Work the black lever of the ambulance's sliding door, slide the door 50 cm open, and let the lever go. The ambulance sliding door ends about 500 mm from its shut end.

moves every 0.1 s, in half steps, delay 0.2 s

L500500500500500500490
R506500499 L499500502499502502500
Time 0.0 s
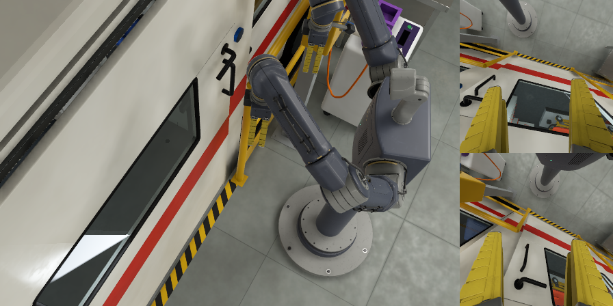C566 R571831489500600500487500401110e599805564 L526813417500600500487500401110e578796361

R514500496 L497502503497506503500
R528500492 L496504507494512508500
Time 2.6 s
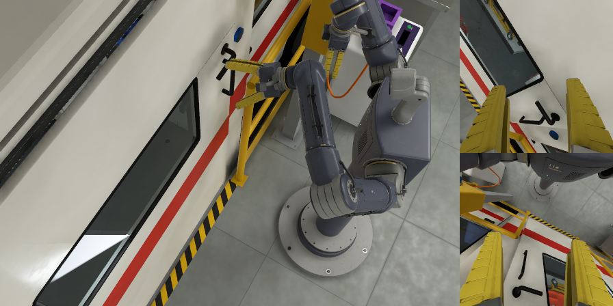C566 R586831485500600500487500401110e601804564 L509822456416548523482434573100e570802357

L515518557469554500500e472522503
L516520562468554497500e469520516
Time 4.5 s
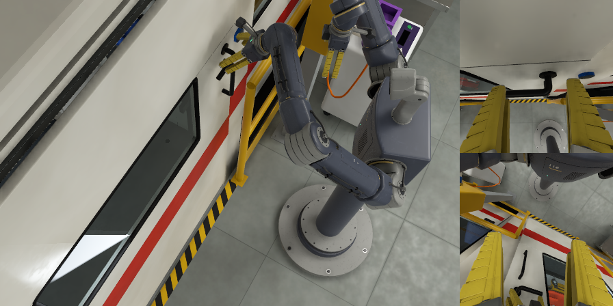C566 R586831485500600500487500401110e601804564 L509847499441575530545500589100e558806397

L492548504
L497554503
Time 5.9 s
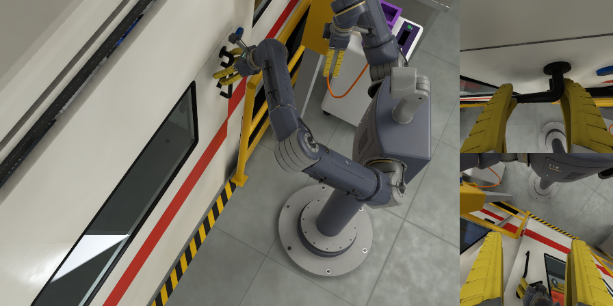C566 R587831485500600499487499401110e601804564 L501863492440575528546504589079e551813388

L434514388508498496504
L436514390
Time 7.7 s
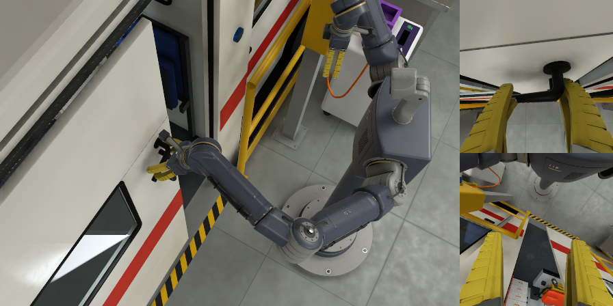C566 R587831485500600500487500401110e601804564 L451863404441576527546504589079e553836336

L465514445
L475514461
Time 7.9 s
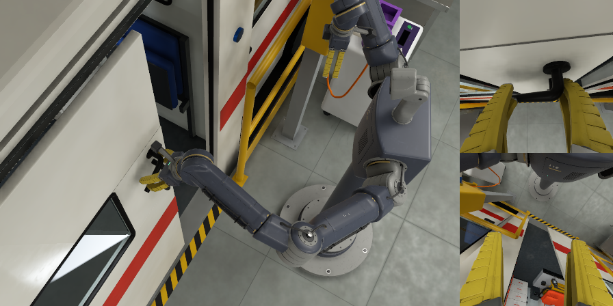C566 R587831485500600500487500401110e601804564 L447863396441576528546503589079e553838335

L480514473
L484514482
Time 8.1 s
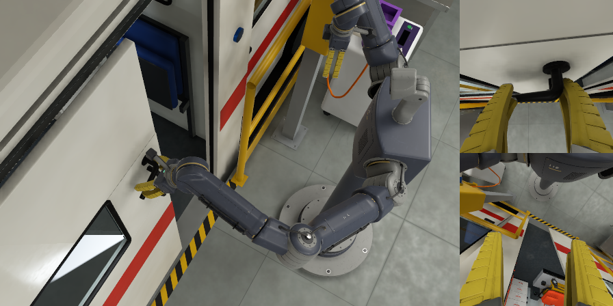C566 R587831485500600500487500401110e601804564 L445863392440575528546503589079e553839335

hold
hold
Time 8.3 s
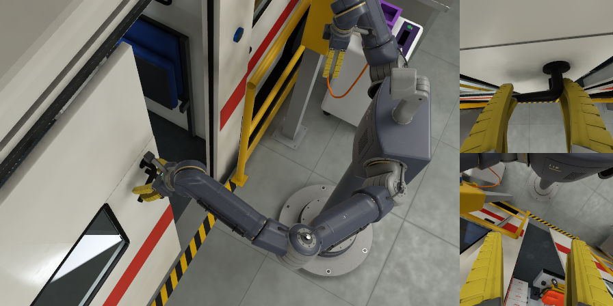C566 R587831485500600500487500401110e601804564 L444863391440575527546504589079e553839335

L490500490508498496522
L492484494
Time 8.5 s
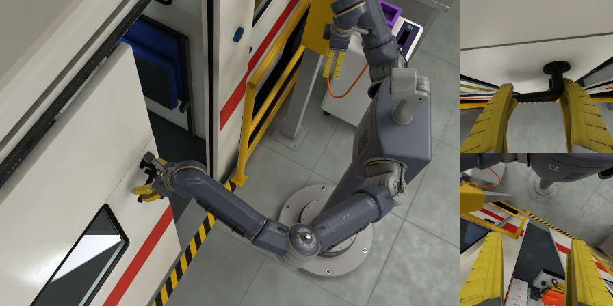C566 R587831485500600500487500401110e601804564 L444863391440575527546504589079e553839335

L494460498
L498438499
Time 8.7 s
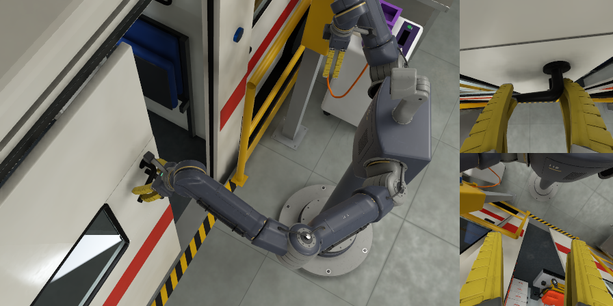C566 R587831485500600500487500401110e601804564 L444863391441576527546504589079e553838335

L507428495
L521450494
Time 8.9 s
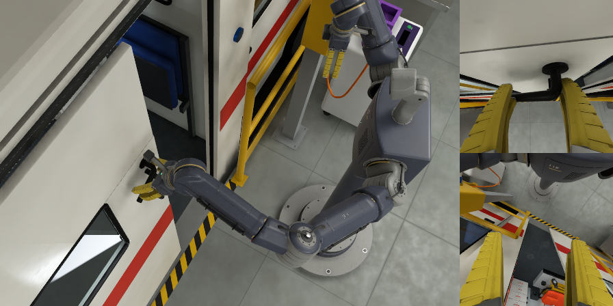C566 R586831485500600500487500401110e601804563 L444858391440576526545505589086e553835337

L544458485
L569464477e551482451
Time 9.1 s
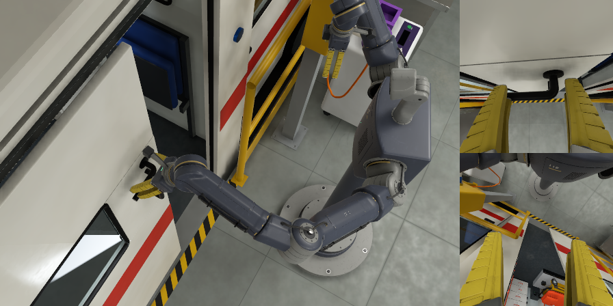C566 R586831485500600500487500401110e601804564 L446851391441576528545502589109e554833337

L584476471
L584488471
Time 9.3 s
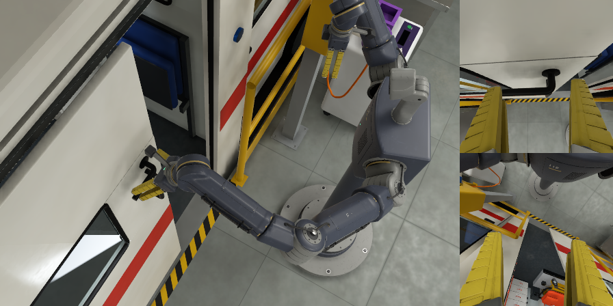C566 R586831485500600500487500401110e601804564 L452847389441575529545501589110e560831332

L568496478
L546496486
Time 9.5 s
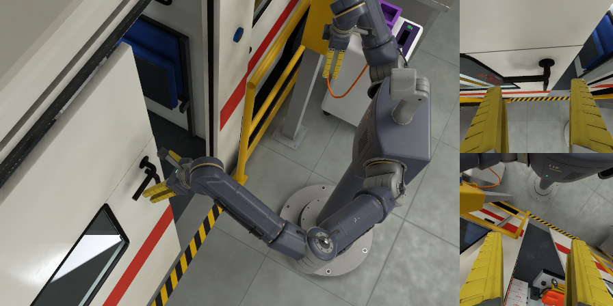C566 R586831485500600500487500401110e601804564 L461845386441575529544500590110e566831325

L522498495
L507500498
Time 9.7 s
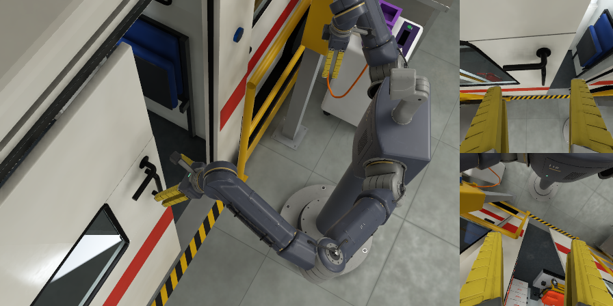C566 R586831484500600500487500401110e601804564 L467844383441575529545500590110e570831321

hold
L500500500
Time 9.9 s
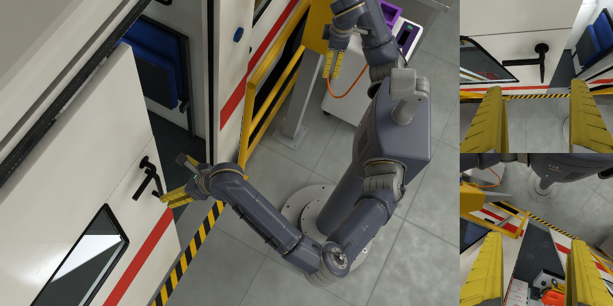C566 R586831485500600500487500401110e601804564 L469844383441575529545500589110e570831320

hold
hold
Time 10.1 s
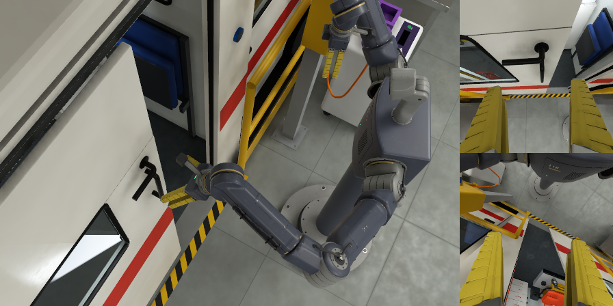C566 R586831484500600500487500401110e601804564 L469844383441575529545500589110e570831320

hold
hold
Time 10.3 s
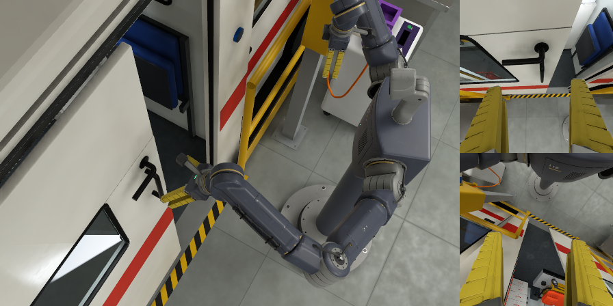C566 R586831485500600500487500401110e601804564 L469844383441575529545500589110e570831320

hold
hold
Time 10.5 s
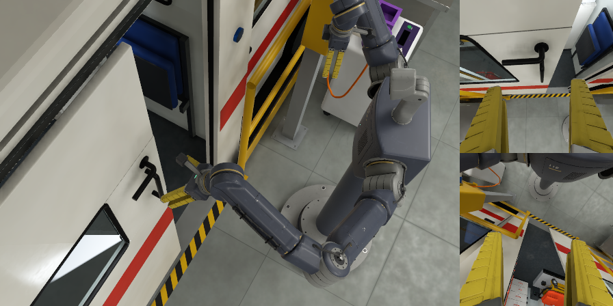C566 R586831484500600500487500401110e601804564 L469844383441575529545500589110e570831321

hold
hold
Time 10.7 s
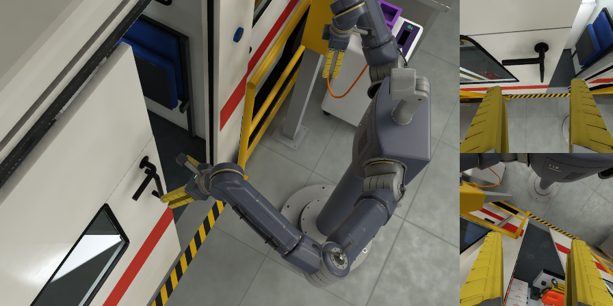C566 R586831485500600500487500401110e601804564 L469844383441575529545500589110e570831321

hold
hold
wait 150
done
